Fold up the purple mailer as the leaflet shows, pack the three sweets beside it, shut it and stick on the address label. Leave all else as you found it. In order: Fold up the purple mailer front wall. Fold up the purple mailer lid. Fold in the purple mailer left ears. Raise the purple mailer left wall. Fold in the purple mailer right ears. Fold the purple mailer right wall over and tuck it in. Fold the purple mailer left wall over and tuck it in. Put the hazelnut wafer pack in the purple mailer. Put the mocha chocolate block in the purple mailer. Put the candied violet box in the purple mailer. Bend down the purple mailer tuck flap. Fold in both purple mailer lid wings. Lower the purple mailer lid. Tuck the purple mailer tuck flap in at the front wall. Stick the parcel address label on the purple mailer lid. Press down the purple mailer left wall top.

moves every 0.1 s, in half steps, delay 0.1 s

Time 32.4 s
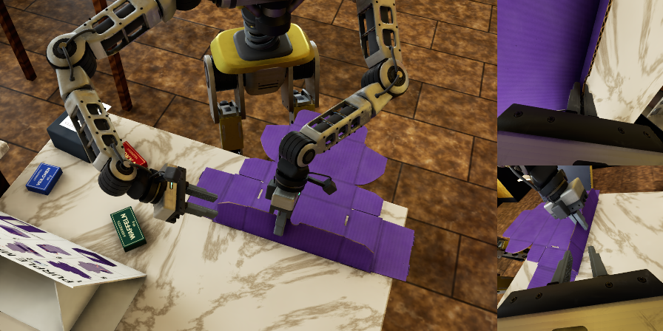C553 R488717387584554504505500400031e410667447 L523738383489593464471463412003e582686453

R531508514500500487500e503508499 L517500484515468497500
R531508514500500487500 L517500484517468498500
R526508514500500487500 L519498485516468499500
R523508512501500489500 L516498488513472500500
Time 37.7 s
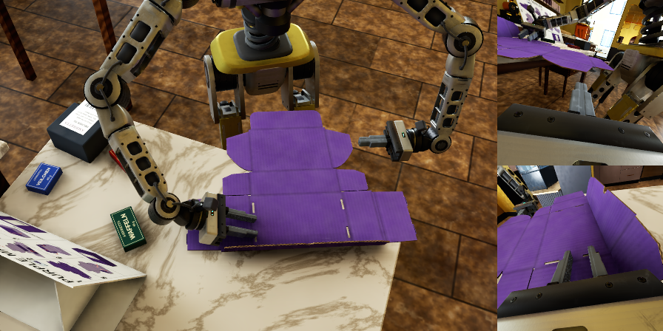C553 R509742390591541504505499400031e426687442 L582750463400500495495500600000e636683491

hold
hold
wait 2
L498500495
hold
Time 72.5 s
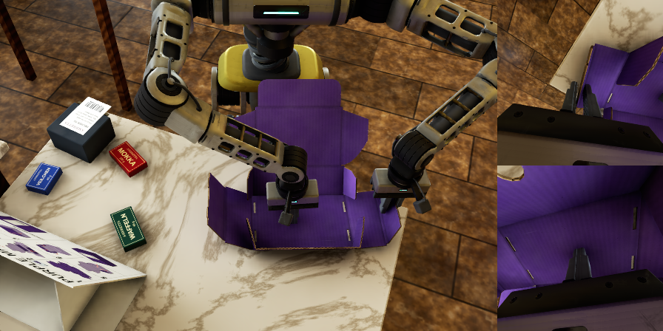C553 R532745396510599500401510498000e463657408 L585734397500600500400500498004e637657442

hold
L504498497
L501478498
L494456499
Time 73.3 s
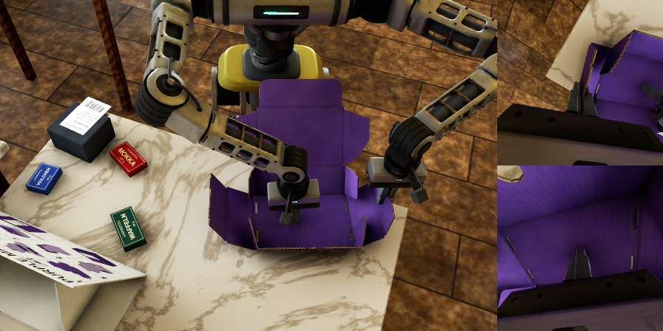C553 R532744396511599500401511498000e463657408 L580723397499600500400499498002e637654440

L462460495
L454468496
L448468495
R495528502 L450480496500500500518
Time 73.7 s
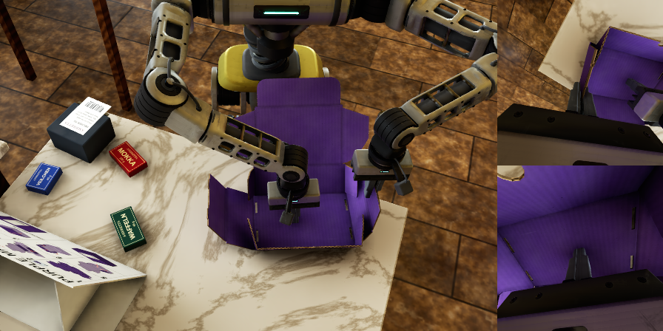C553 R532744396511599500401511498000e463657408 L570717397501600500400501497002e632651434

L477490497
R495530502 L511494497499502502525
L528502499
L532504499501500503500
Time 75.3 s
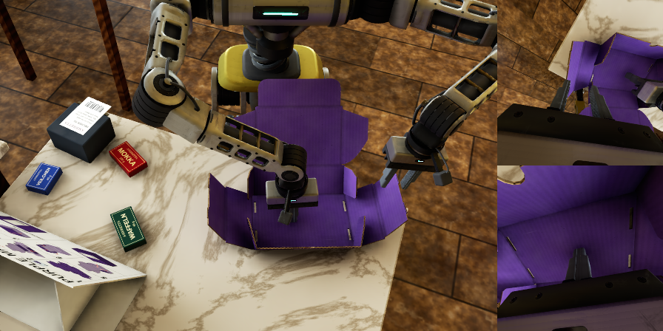C553 R531743396510599500401510498000e463656408 L583710398485599501401485498037e642651449

R480400503496472495517 L527542501496498541493
R470416500493456496500 L496552498498498521500
R465434502493444496518 L482554500501500507486e496504486
R464456508489438499500 L484534501e496500486
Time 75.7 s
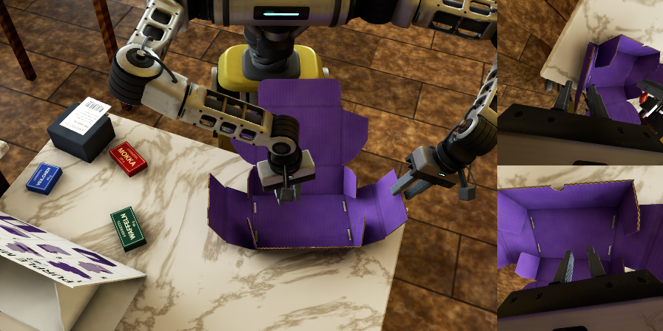C553 R527721396514599499405513471041e453644409 L588721398454589499411454497017e647655461

R465478511486438501517 L494510499499500497484
R466494513486438501500
R467500514485438503515 L500500500500500500500
R467504516485438503500
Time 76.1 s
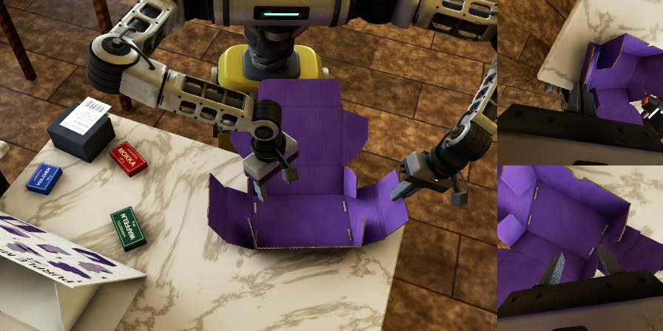C553 R520716398515599496425509434062e444640412 L587723398455589499411455498002e646655459

R467506516485438503516e466492513
R467508516485438503500e470494514
R469506515485438503515e467496514
R470506514485440503500e469496515
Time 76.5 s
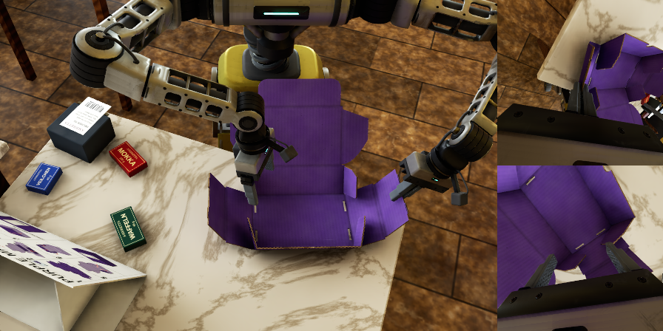C553 R511718402516598491469496405106e436639415 L587723398455589499411455497002e646655459

R473504513485448503500
R483504511492466502500
R493502505497484501500
hold
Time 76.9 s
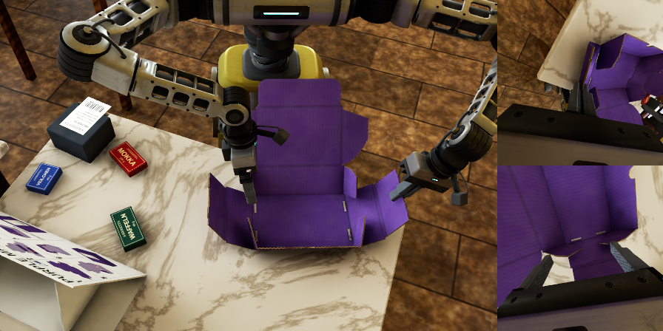C553 R507718405518598488502487401108e430638418 L587723398455589499411455497002e646655459

hold
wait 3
R499500502 L501498503
hold
hold
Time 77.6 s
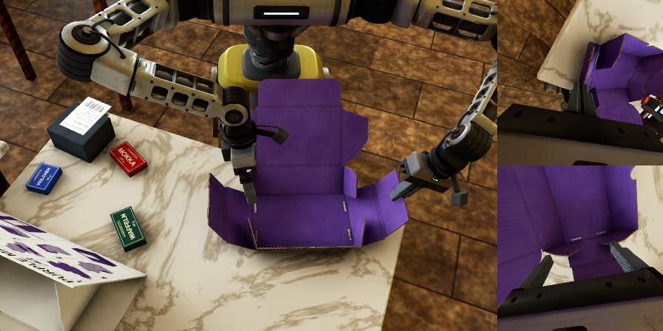C553 R506718405518598488503487401108e430638418 L587723398455589499411455497002e647655459

hold
R498520504
R494538506502500501500
R496530495504500500500
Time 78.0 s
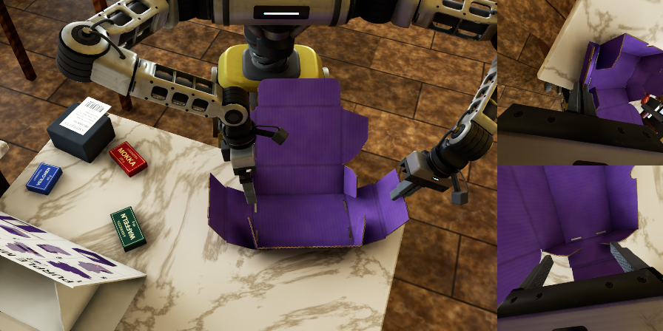C553 R506720405518598488503487401108e430639418 L587723398455589499411455497002e647655459

R500512482507500499500
R501504478
R500500475
R501502473
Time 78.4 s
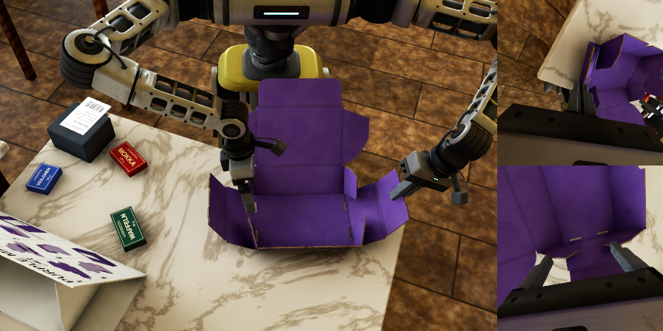C553 R506724403518598492503491400108e430642417 L587723398455589499411455497002e647655459

R501504473500500500500
R500510479509500500500
R500512487517500502488 L500500500500500500530
R502512492513500500500
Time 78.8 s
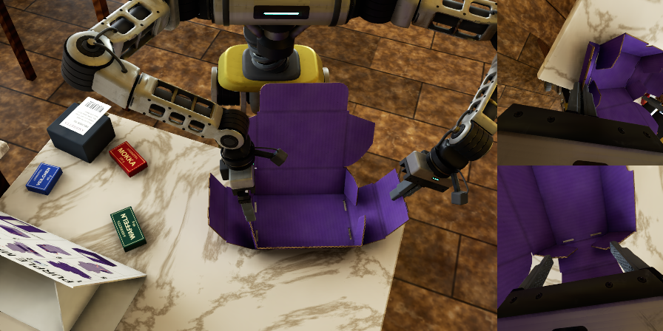C553 R506724397518598495503495400108e431643416 L587723398455589499411455497002e647655459

R505508496504500500485 L503496499
R504510497 L515470501
R505510498502500501489 L529444502501500498500
R505512498 L535446507502500488500
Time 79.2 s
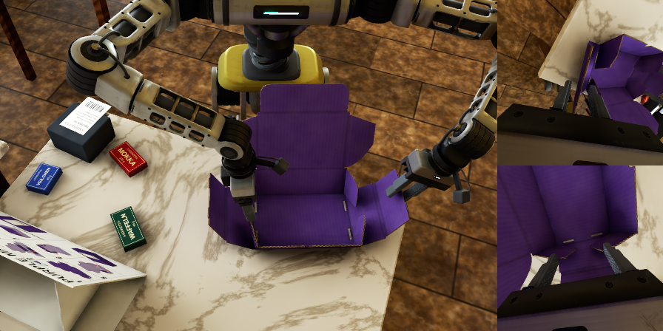C553 R506725396517599501503501400085e433645415 L588720399455589499411455497032e647654461

R505512498503500499490 L535460512505500478500
R504514497 L532478517507502470500
R504514497500498500490 L531498519508502468496
R504516497 L527536517509500478500
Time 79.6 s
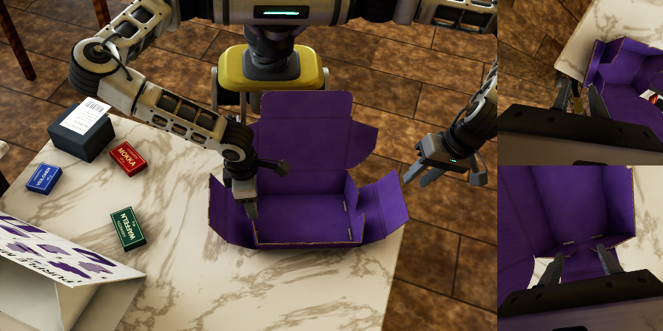C553 R507726396517598502502502400062e434645415 L596711401469595502405469496032e648652463

R504514497498500499491 L525572513509500491496
R504518497 L519592510509500500500
R503516499500500500492 L511590508506500506500
R501522498 L506558506
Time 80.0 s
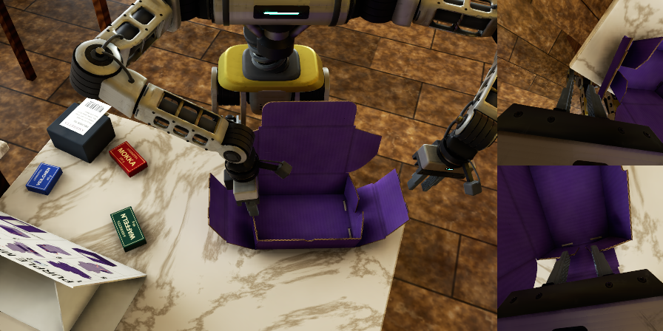C553 R508727396518598501503500400041e434646415 L601721405478597507402478495025e647654462

R501522498500500500493
R501524498
R500520500
hold
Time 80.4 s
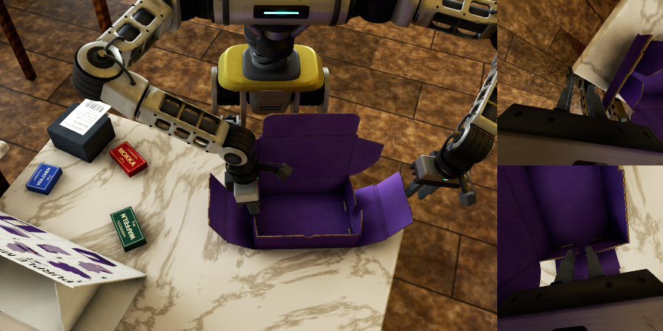C553 R508729396518598500503500400023e435647414 L602731406476597509403476495025e647656461

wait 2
R499518497
hold
L500502496
hold
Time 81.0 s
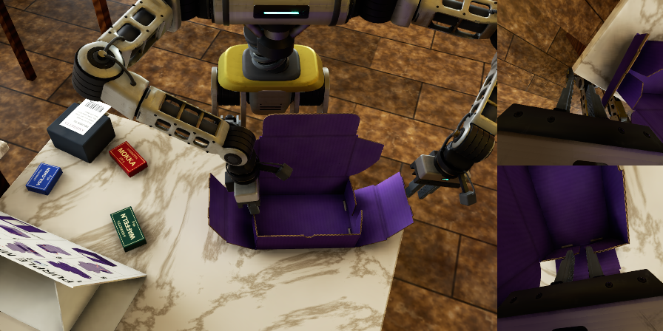C553 R509729396518598501503500400023e435647414 L602731406476597509403476495025e647656461

hold
hold
L488502498502498517508
L474502498504496531515
L471502498503494538500
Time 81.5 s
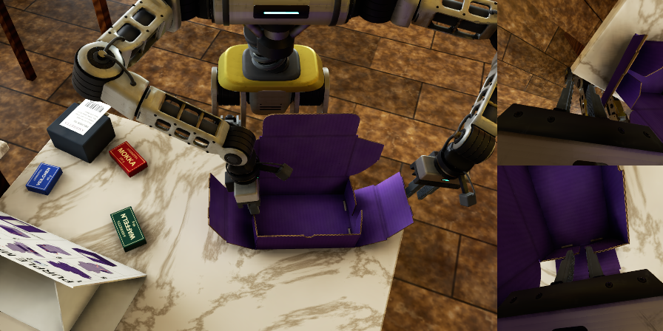C553 R509729396518598501503500400023e435647414 L601731406471595510404472494025e647656461

L470502500503494538522
L469502499503494538500
L465504497503494538527
L461508497503494538500
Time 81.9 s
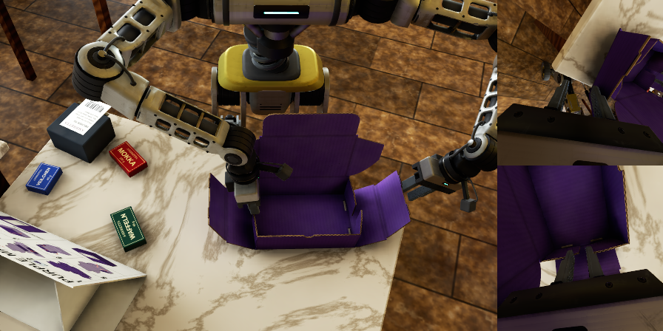C553 R509729396518598501503500400023e435647414 L595731406448585509415449490042e647658463

L456508497505494537500
L450502496506494531500
L445494498508496520497
L445484498511498508500e492502477
